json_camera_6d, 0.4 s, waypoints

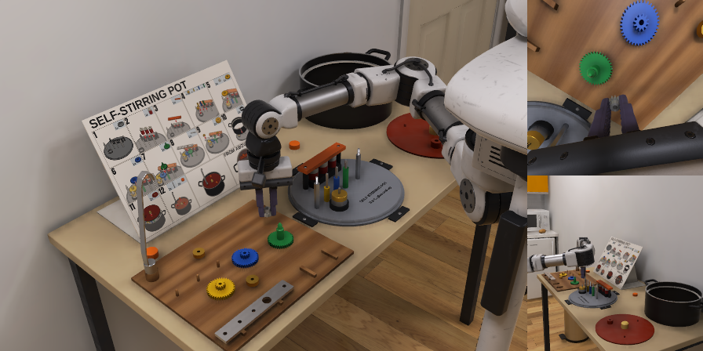R 8 76 1312, 5 84 54, -99 10 -6, 15. Base. Camera 835, -6 -84 -54
{"arm": {"position": [0.008, 0.076, 1.312], "rotation": [0.104, 0.531, -0.841, -0.993, 0.100, -0.060], "gripper": 0.015}, "base": [0.000, 0.000, 0.000]}

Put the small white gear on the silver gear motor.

{"arm": {"position": [0.093, -0.001, 1.303], "rotation": [0.105, 0.536, -0.838, -0.993, 0.103, -0.059], "gripper": 0.008}, "base": [0.000, 0.000, 0.000]}
